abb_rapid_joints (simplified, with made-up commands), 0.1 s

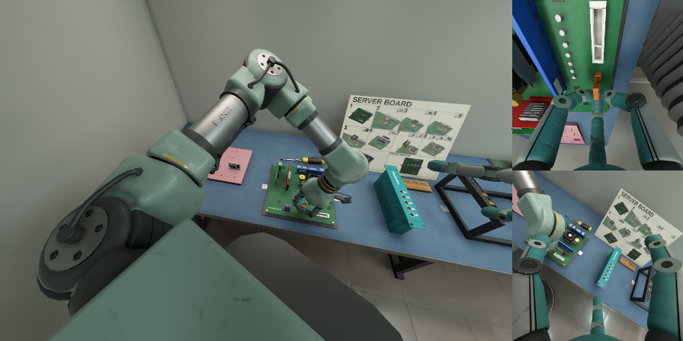R joints 78 47 -36 135 -133 106 -76, 456 -132 372, 60 54 -60, 60 -79 -11, 142, tips 0 -82 147, 71 41 147, -71 41 147. L joints 103 14 -124 107 125 -88 168, 415 110 55, -10 28 -96, -57 -81 -18, 0, tips 0 9 145, 6 -8 146, -4 -3 144. Torso joints 364. Base. Head 38 48. Camera 88 47 576, 52 41 -75, 61 -79 0
T_ROB_R: MoveAbsJ [78.2,47.3,-35.8,135.4,-133.1,106.4,-76.4], v10, fine, tool0;
T_ROB_R: g_MoveTo 142.1;
T_ROB_R: Set_thumb [0.0,-81.8,146.7];
T_ROB_R: Set_index [70.7,40.8,146.7];
T_ROB_R: Set_middle [-70.7,40.8,146.7];
T_ROB_L: MoveAbsJ [102.7,13.8,-123.6,106.9,124.7,-87.9,168.1], v10, fine, tool0;
T_ROB_L: g_MoveTo 0.4;
T_ROB_L: Set_thumb [0.0,9.3,145.3];
T_ROB_L: Set_index [6.3,-8.1,146.0];
T_ROB_L: Set_middle [-4.2,-2.8,143.9];
Set_torso [363.8];
Set_base [0.0,0.0,0.0];
Set_head [37.8,48.2];

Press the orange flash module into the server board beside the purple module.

T_ROB_L: MoveAbsJ [103.2,13.9,-123.5,107.0,125.3,-88.1,168.0], v30, fine, tool0;
T_ROB_L: g_MoveTo 0.0;
T_ROB_L: Set_thumb [0.0,-1.9,139.2];
T_ROB_L: Set_index [-6.7,3.0,137.0];
T_ROB_L: Set_middle [6.1,3.1,137.7];
